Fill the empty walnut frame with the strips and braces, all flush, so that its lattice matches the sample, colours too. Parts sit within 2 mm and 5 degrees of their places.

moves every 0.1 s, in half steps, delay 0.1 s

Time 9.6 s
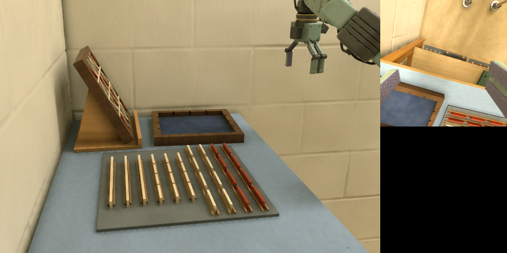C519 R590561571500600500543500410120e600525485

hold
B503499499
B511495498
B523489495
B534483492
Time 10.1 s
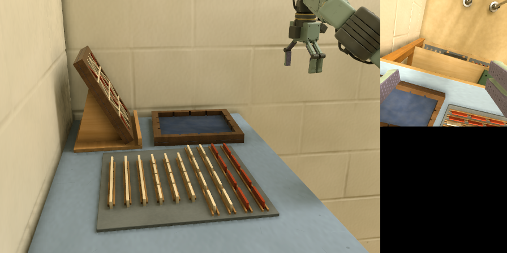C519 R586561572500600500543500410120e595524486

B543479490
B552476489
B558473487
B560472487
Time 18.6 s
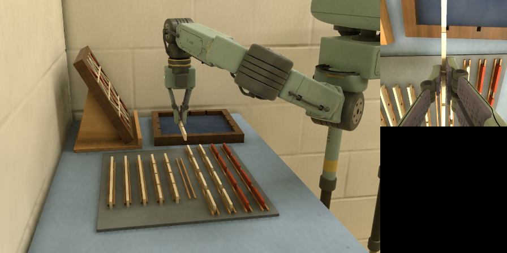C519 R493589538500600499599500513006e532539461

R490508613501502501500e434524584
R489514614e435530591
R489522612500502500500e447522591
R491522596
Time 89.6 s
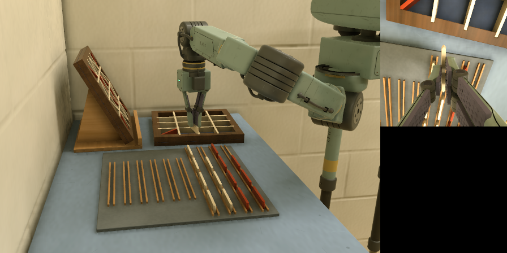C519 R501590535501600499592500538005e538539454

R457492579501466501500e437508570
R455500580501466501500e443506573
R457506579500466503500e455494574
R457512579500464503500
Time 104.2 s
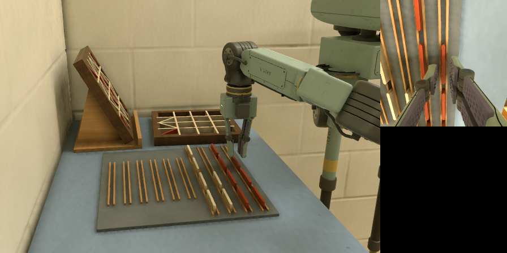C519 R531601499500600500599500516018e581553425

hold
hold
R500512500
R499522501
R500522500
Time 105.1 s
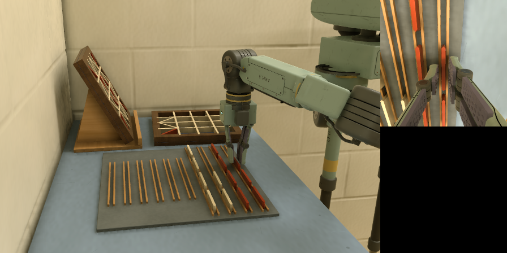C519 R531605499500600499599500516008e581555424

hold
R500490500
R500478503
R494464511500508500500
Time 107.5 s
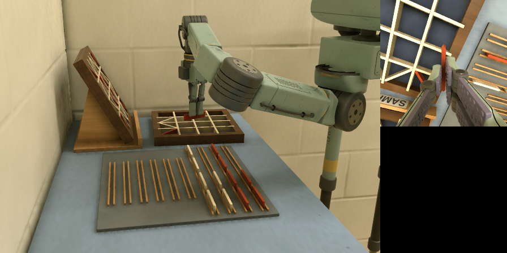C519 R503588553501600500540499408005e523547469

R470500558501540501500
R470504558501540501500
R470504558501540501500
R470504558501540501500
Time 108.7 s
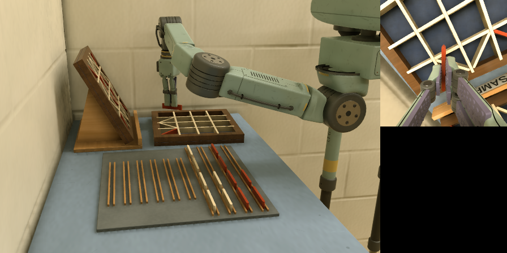C519 R484592589501600501456501410005e511553507

R478518541501528501500
R484520530501520501500
R488520520501514501500
R494516511501508501500
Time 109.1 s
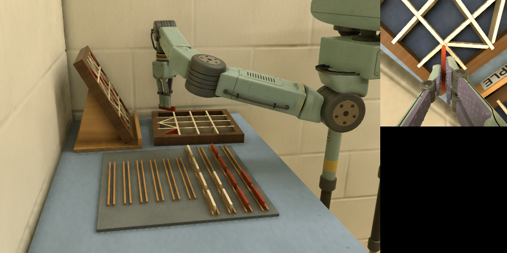C519 R480596597501600501440502420005e510555515

R497508503
hold
R500500500
hold
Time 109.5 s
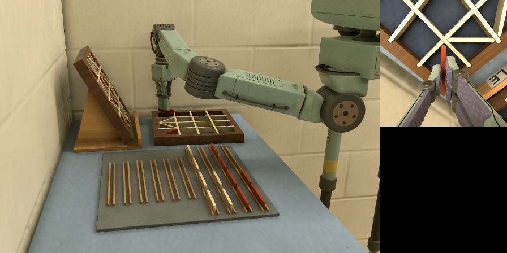C519 R479598598501600501438502422005e510556515

hold
R500500500
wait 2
R500506500497500503500
R500512497496500504500
R501512499
R500510497
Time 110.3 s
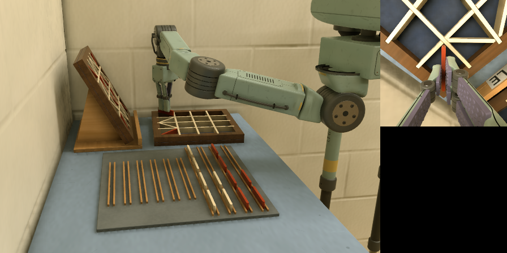C519 R479600598499600500438499422005e510556515

R499508501
R497508503
R499514501
R500518500
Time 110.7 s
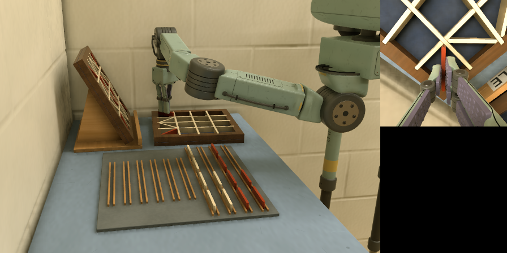C519 R479601598499600499438499422005e510557515

R500520500
R501514499
hold
R500502500
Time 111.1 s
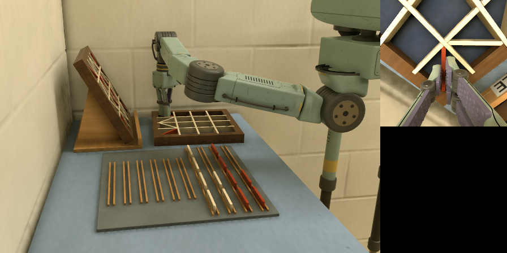C519 R479604598499600500438499422005e510558514

hold
hold
R500502500500500500510
R500502500500500500503
hold
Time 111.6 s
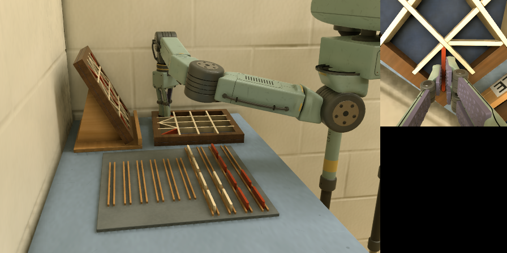C519 R479604598499600500438499422009e510558514

R499500499
hold
hold
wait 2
R500490500
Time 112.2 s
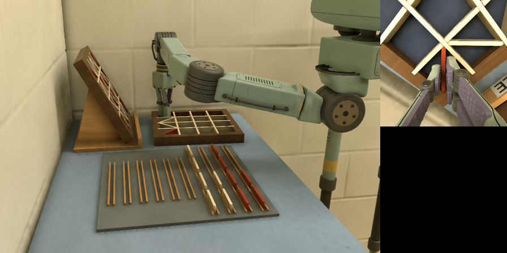C519 R479605598499600500438499422008e510558514

R500478497500498500510
R506466483500490500500
R510462468500482500500
R516464448500472500500
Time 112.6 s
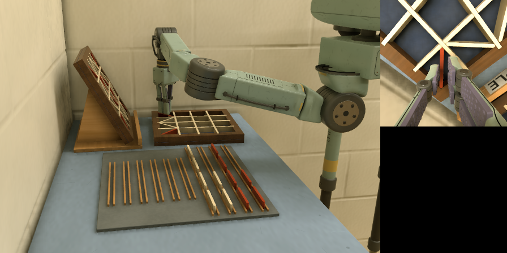C519 R480599595499600500443499418018e510555511

R520470435500464500500
R522478428500460500500
R522482425499460499500
R522488428500460497500
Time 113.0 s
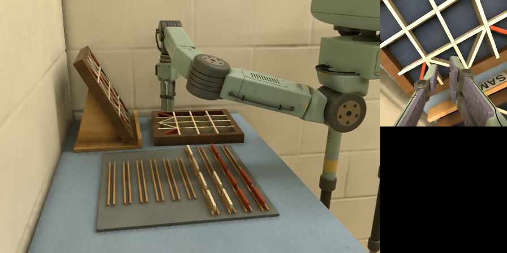C519 R485593580498600499467499406018e512552497

R522490428501460499500
R522492425501460499500
R522492425499460499500
R522494428499460499500
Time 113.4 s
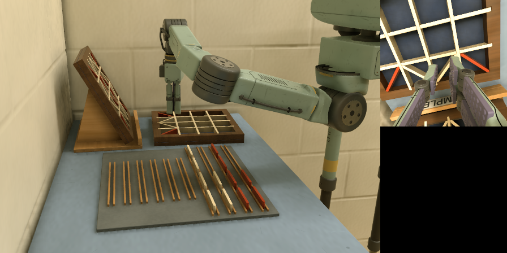C519 R489591565499600500495500400018e517550481

R522494428499458499500
R523496427500460497500
R522498428500460497500
R521498427500460500500
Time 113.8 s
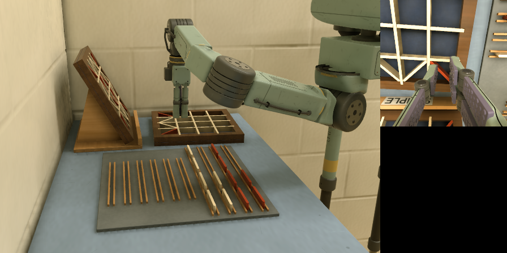C519 R494591550499600500524500403018e524549467

R522498425500460500500
R523498427499460499500
R522500428499460499500
R522500428500460500500
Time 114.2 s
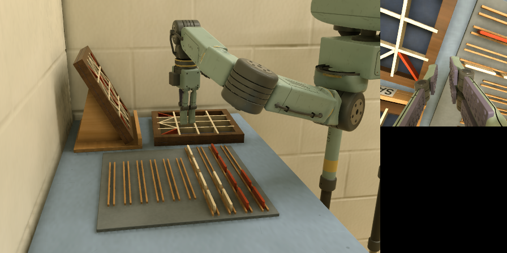C519 R498590537499600500548500412018e531548457

R522502428501460499500
R522502428500460497500
R521502427499460499500
R521504427499460499500
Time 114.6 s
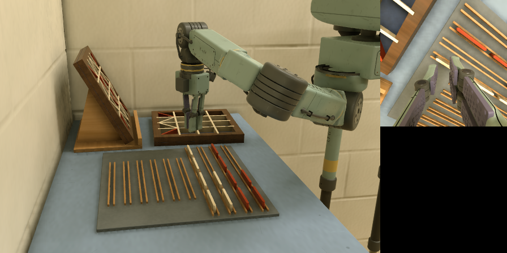C519 R503591520499600500574500433018e546548442

R522506428500460500500
R522506428500460500500
R522506428499460499500
R523506427499460499500
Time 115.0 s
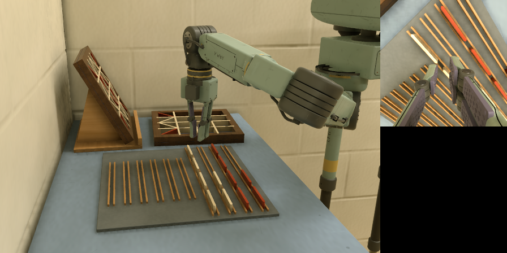C519 R507592505499600500590501457018e560549433

R523508427499460499500
R522510425500460500500
R522512425500460500500
R522514428500460500500
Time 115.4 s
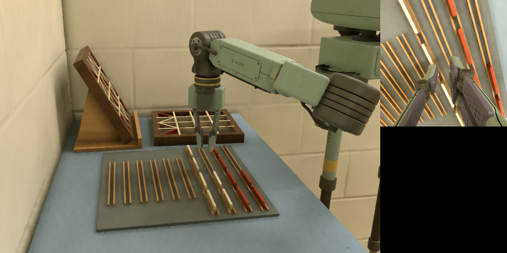C519 R512594489499600500599501484018e575550427

R522514431499462499500
R518518438499466499500
R516520448499472499500
R512520463500480500500
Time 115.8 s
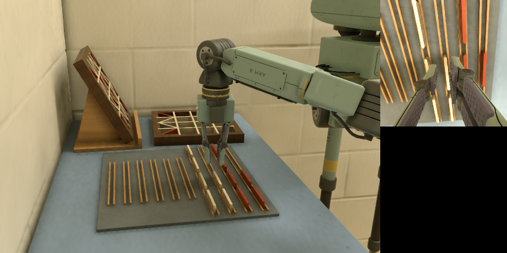C519 R516598477500600500600500509018e587553424

R507518473500486500500
R503514486500492500500
R501510496
hold
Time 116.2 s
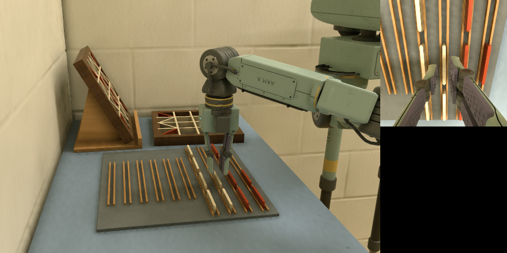C519 R517601473500600500599500516018e591554423

R500502500
hold
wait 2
R500510500
R500520500
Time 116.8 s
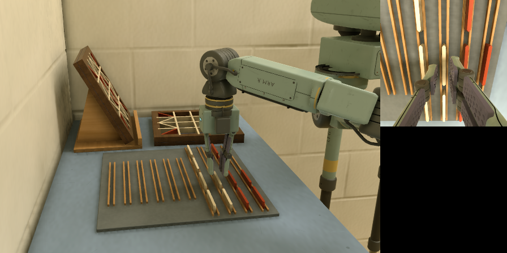C519 R517601473500600500599500516018e591554423

R501522499
R501516499500498500482
R500510500
hold
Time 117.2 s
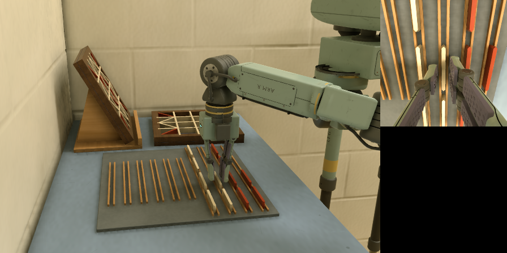C519 R517605473500600500599500516013e591556423

R500502500
hold
hold
hold
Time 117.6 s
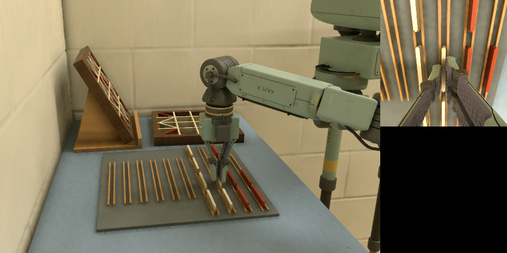C519 R517605473500600500599500516005e591556423

hold
R500490500
R500478503
R497460514500498500500
R493450530500494500500
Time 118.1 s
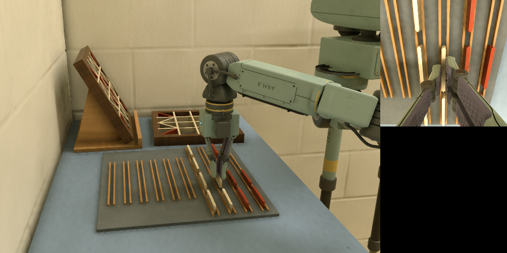C519 R517602473500600500599500516005e591555423

R485446559500484500500
R481450586500476500500
R476462604499474501500
R476474610499472501500
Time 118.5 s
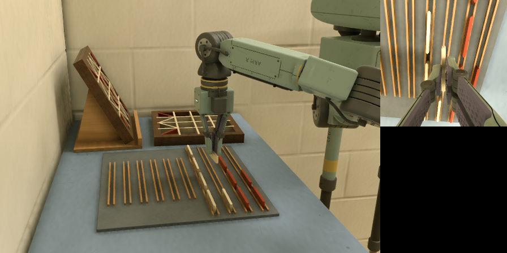C519 R513591490500600499595501531005e578543429

R475484611500472500500e403474541
R476490610501472501500e401490544
R475496614501470501500e395502550
R475498614501470501500e392510558
